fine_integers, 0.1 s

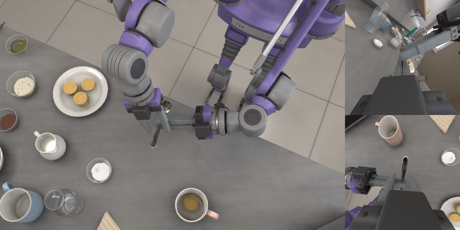R 620 -128 164, 15 31 -94, 39 -89 -24, 38. L 598 -133 137, 38 -90 -21, -48 -39 79, 1. Camera 818 24 951, -30 -16 -94, -43 90 -2
61953,-12843,16393,-27883,-5418,-3012,3796,59832,-13262,13738,18339,-2192,7320,148

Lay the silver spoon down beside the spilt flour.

61319,-13506,17716,-27882,-5416,-3012,3796,59832,-13261,13738,18259,-5051,9367,0
